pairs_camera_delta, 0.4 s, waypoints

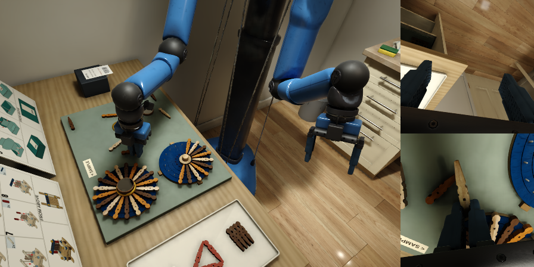R -207 59 797, -8 69 72, 96 24 -12, 11. L 341 76 651, -2 93 38, 80 24 -55, 94. Base. Camera 693, 8 -69 -72

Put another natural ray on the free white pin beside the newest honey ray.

R: position x=+79 y=+42 z=-31 rotation rx=-0.9 ry=+6.0 rz=+5.9 grip=-11 | L: position x=+0 y=+0 z=+0 | base forward=+0 left=+0 turn_left=+0.0
